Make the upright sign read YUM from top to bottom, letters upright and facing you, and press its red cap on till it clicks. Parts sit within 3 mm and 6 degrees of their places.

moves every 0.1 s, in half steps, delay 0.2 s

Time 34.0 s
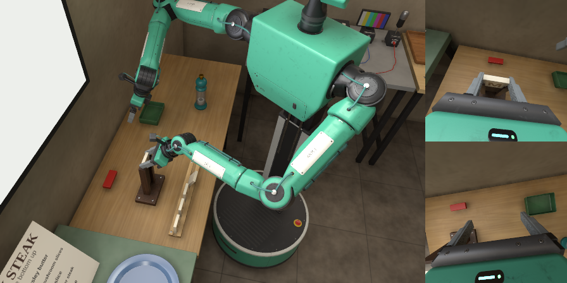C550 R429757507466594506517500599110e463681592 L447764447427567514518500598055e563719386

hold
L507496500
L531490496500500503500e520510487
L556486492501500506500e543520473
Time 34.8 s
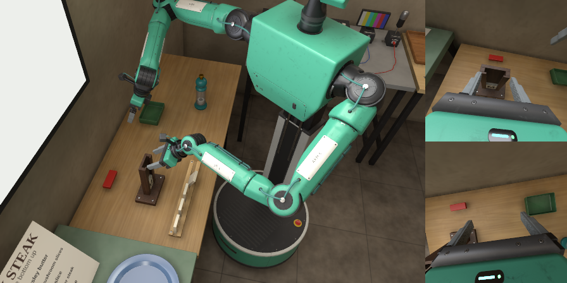C550 R429757507466594506517500599110e463681592 L462765446424564514518500598066e576726381

L588560520501500508500
L588560520502500507500
L591560519502500507500
L592560518502500507500
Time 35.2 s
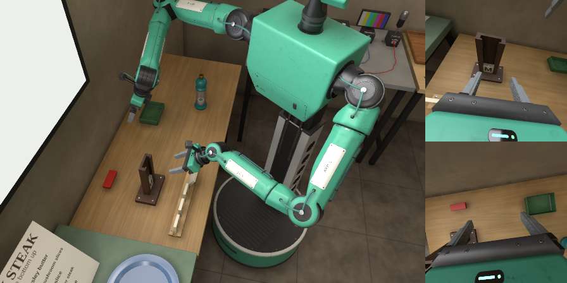C550 R429757507466594506517500599110e463681593 L479776450421560514518500598066e594738382

L592562518501500508500e599544528
L585562517501500508500e597540534
L560562513501500506500e573530533
L531558506501500506500
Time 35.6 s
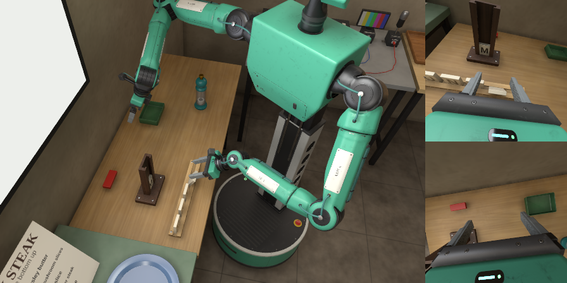C550 R429757507466594506517500599110e463681592 L498790454418555515518500598066e615747387

L510540503
L504522501
L501508498
hold
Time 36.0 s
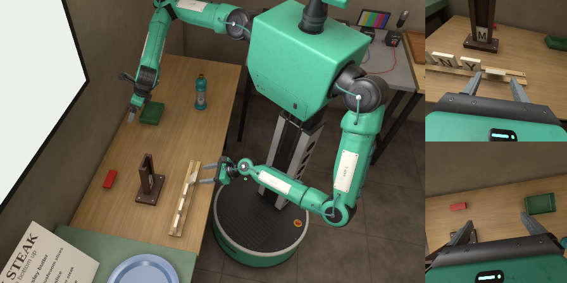C550 R429757507466594506517500599110e463681592 L504801455416553516519500598066e622750392

hold
hold
hold
L485508503
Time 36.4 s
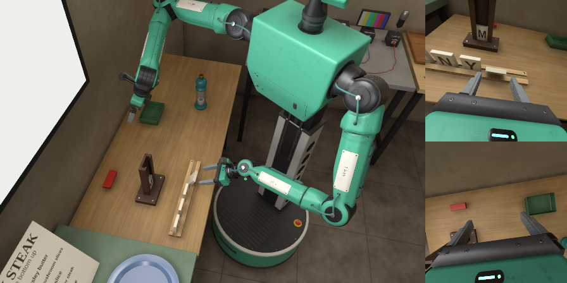C550 R429757507466594506517500599110e463681592 L504801455416553516519500598066e622751392

L468516506501502498500
L466518505
L472516504
L479514504
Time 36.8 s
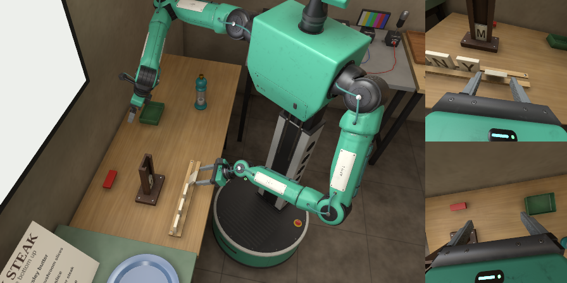C550 R429757507466594506517500599110e463681592 L499804456417553517519500598066e616751394

L482510504
L490506503
L497502500
hold
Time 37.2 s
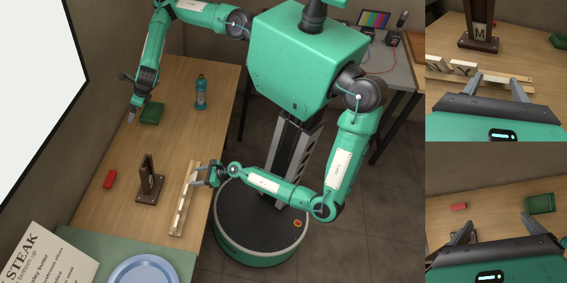C550 R429757507466594506517500599110e463681592 L495807457417553517519500598066e613752396

L503498500
L504498501500500500478
hold
L503498500
hold
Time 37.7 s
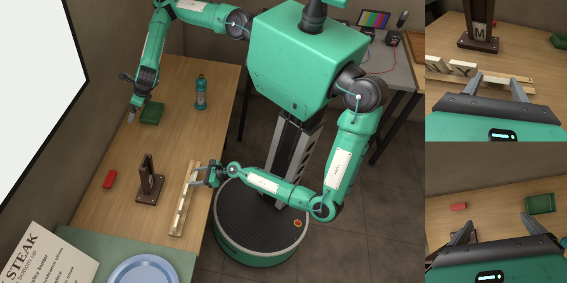C550 R429757507466594506517500599110e463681592 L495807457417553517519500598055e612752396

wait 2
L499498502499500492500
L496498502496500482500
L492496501494500475500
R503498500 L492496501493500470500
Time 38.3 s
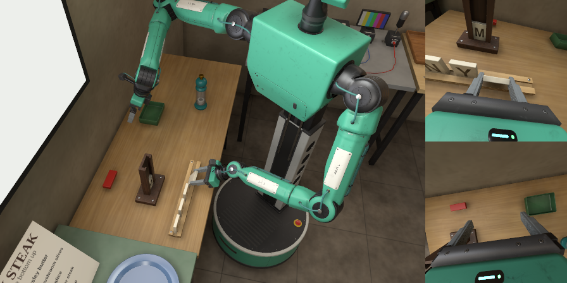C550 R429757507466594506517500599110e463681592 L494807457420557516519499598055e608750393

L490496500494500468500
L490496503494500468500e429468491
L490494503493500467500e430470499
L493492502494500468500
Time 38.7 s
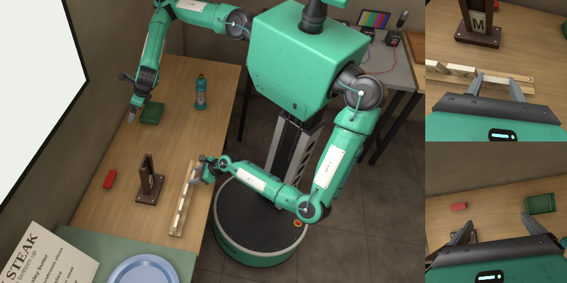C550 R429757507466594506517500599110e463681592 L492806457435575513519499598055e592742389

L496494502495500476500
L499500502497500488500
L502500501499500494500
L503500500
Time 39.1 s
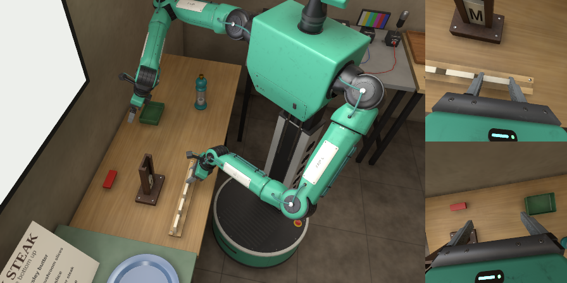C550 R429757507466594506517500599110e463681592 L490806458451587510519500598055e582738390

hold
hold
L503498500
hold
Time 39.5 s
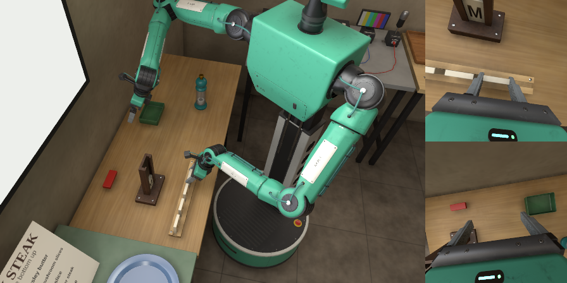C550 R429757507466594506517500599110e463681592 L490806458452587510519499598055e582738390

hold
L503498500500500500511
hold
hold
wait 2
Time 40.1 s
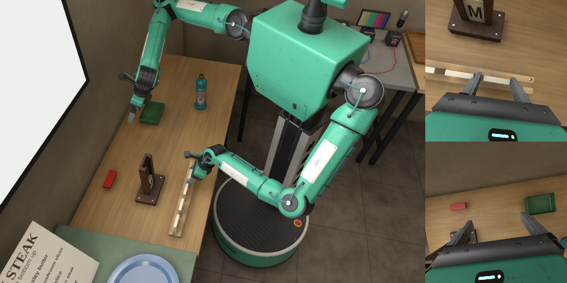C550 R429757507466594506517500599110e463681592 L490806458452587510519499598066e582737390

hold
L506490499
L514476498
L523462493
L528450489
L523454467501500506500
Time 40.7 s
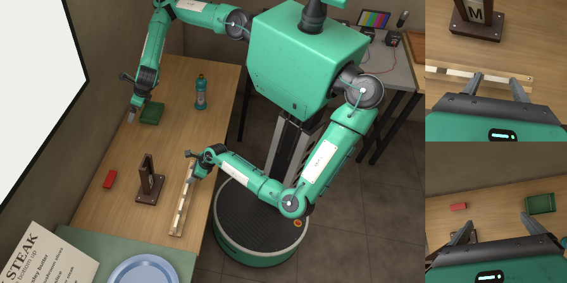C550 R429757507466594506517500599110e463681592 L492803457452587510519499598066e583736387

L507472428502500514500
L494490400504500518500
L487496392503500520500
L486498393503500520500
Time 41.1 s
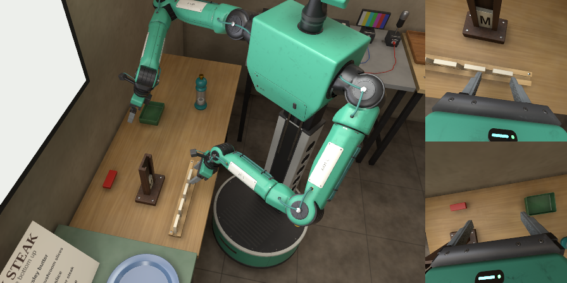C550 R429757507466594506517500599110e463681592 L495795446447584510519500598066e591732376

L487498392504500521500e553480460
L487498389504500521500e551480463
L487500392504500521500
L486504403503500520500
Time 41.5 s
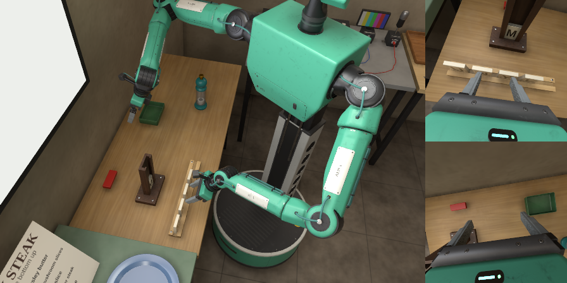C550 R429757507466594506517500599110e463681593 L491795423435575513519500598066e603727367

L489516426503500515500
L492520448502500511500
L497512470500500507500
L501504486
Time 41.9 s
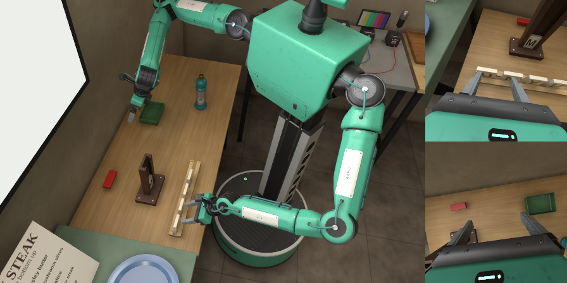C550 R429757507466594506517500599110e463681593 L488798403426565515519500598066e607724363

L502502494
hold
hold
hold
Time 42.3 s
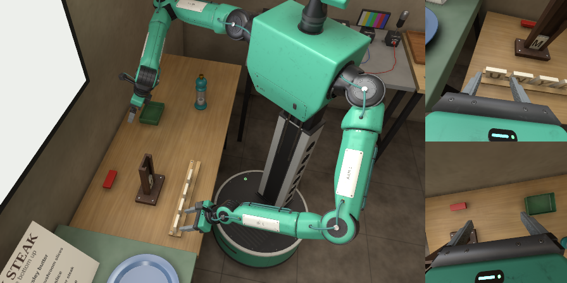C550 R429757507466594506517500599110e463681593 L487799401425565514519500598066e607724363

hold
L488508503502498501500
L475518506
L472522507
L476518505
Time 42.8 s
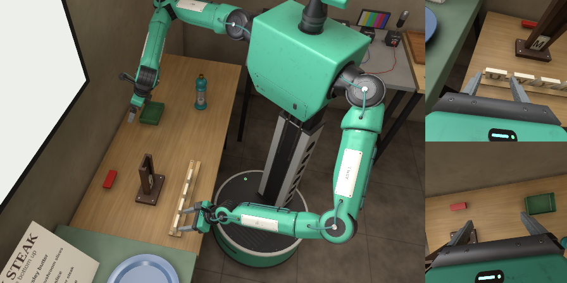C550 R429757507466594506517500599110e463681593 L485801402425564514518500598066e604726365

L481516505
L485514503
L492508504
hold
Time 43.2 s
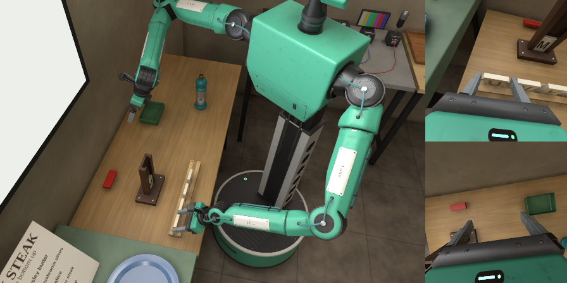C550 R429757507466594506517500599110e463681593 L479806403425564514518500598066e599728368

hold
hold
L503498500500500500478
hold
hold
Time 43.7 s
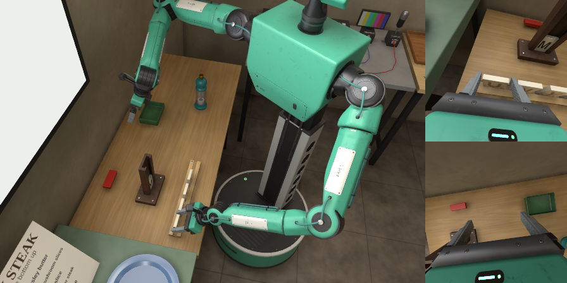C550 R429757507466594506517500599110e463681593 L479806403425564514518500598056e598728369

hold
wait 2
L503476500
L503452502
L498430509e503476480
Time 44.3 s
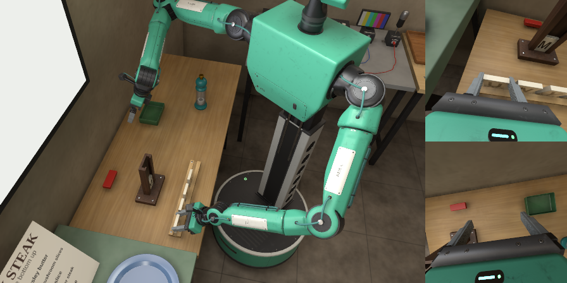C550 R429757507466594506517500599110e463681593 L479806403425564514518500598055e599727368

L493420522
L483416545
L475422562
L472424569
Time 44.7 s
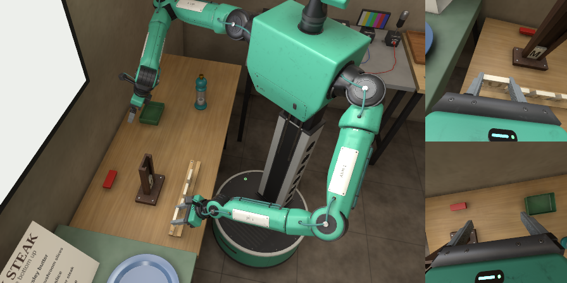C550 R429757507466594506517500599110e463681593 L478791406425564514518500598055e598722364

L472426569
L472426569
L472426569e450496522
L472426569
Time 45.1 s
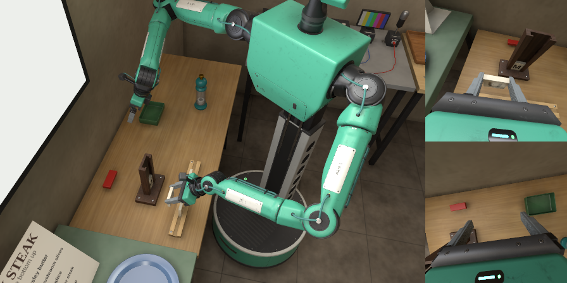C550 R429757507466594506517500599110e463681593 L471774421425564514518500598055e589721367

L471424571
L467428570
L461436568
L450458550
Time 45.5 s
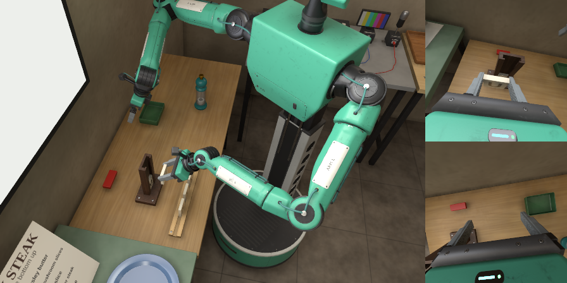C550 R429757507466594506517500599110e463681592 L463757438425564514518500598055e577718373

L443484532
L448498518
L460504510
L475504503
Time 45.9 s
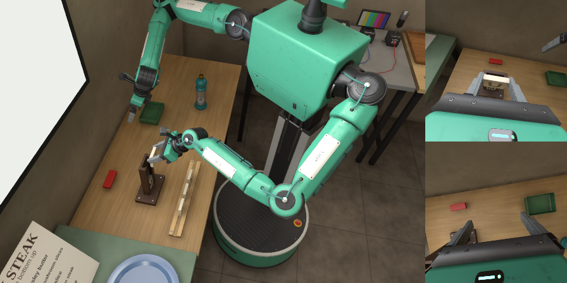C550 R429757507466594506517500599110e463681592 L452752446425564514518500598055e564715380

L486500502e488504516
L493498502
hold
L500498500
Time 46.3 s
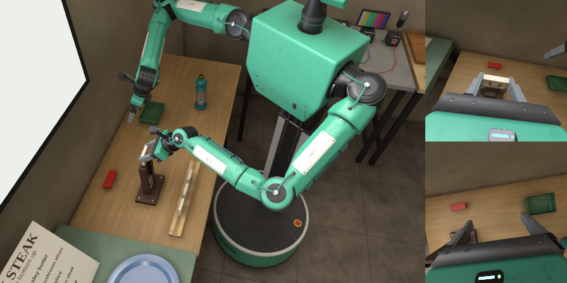C550 R429757507466594506517500599110e463681592 L446753447425564514518500598055e562715383

hold
hold
hold
hold
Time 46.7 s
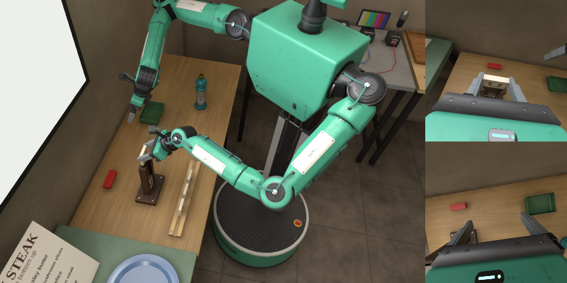C550 R429757507466594506517500599110e463681592 L446753447425564514518500598055e561715384

L506502499
L508508499500500503500
L508512499
L506514499
L503518500
L503524500
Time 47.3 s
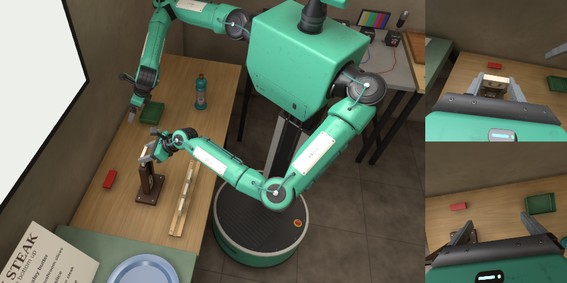C550 R429757507466594506517500599110e463681592 L447756447424563514518500598055e563717384

L504532501
L504534501
L503520500
L503504500
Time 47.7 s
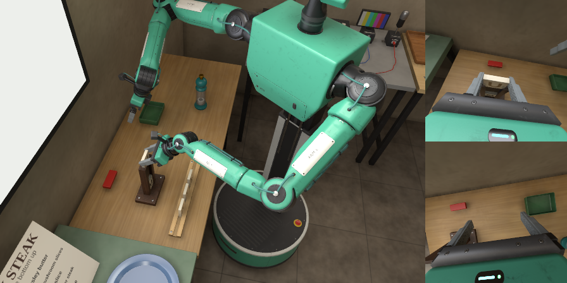C550 R429757507466594506517500599110e463681592 L447762447424563514518500598055e564720386

hold
hold
L503498500500500500511
hold
hold
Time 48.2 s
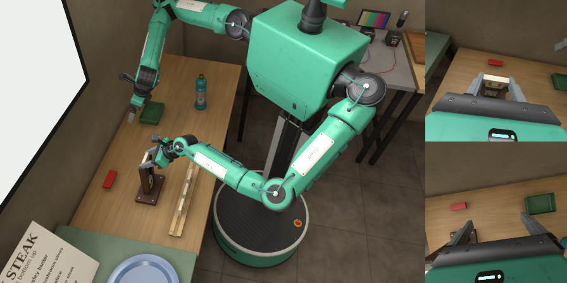C550 R429757507466594506517500599110e463681592 L447764447424563514518500598055e564720386

hold
L517494498
L538488494
L561492489
